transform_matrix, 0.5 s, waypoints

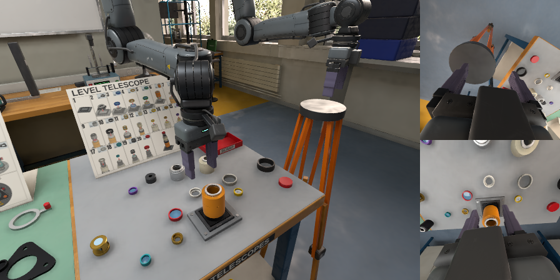R 347 -279 970, 0 0 -100, 15 99 0, 55. L 488 184 1078, 0 0 -100, 0 -100 0, 94. Base. Camera 654 -563 1272, -61 63 -48, 74 68 -4
right matrix: -0.988 0.154 0.000 0.347 0.154 0.988 -0.002 -0.279 -0.001 -0.002 -1.000 0.970; gripper: 0.055
left matrix: 1.000 0.000 -0.001 0.488 0.000 -1.000 -0.001 0.184 -0.001 0.001 -1.000 1.078; gripper: 0.094
base: 0.000 0.000 0.000

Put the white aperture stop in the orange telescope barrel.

right matrix: -0.995 -0.096 -0.004 0.300 -0.096 0.995 -0.001 -0.266 0.004 -0.001 -1.000 0.895; gripper: 0.051
left matrix: 1.000 0.000 0.000 0.487 0.000 -1.000 0.000 0.184 0.000 0.000 -1.000 1.078
